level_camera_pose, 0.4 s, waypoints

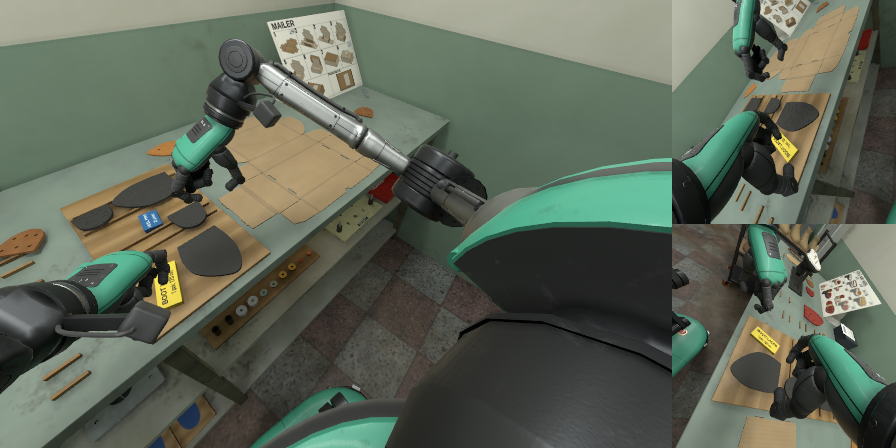R -198 330 344, 0 100 1, -80 1 -60, 25, tips 16 19 109, 16 75 108, 6 44 73, -10 40 65, -21 39 58. L -232 371 160, -1 100 8, 14 8 -99, 25, tips 16 -19 109, 16 -75 108, 7 -44 73, -10 -40 65, -21 -39 59. Base. Head -37 44. Camera 488, 5 75 66, 100 -7 0
R451583336500600501420501440025t500500500i500500500m500500500r500500500l500500500 L442593290499600508514508401025t500500500i500500500m500500500r500500500l500500500 B500500500 E500500

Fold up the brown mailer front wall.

R451583336500600501420501440030t500496498i499504499m501500501r500500502l500500501 L442593290499600508514508401031t500504498i499496499m500500501r500500501l500500501 B500499500
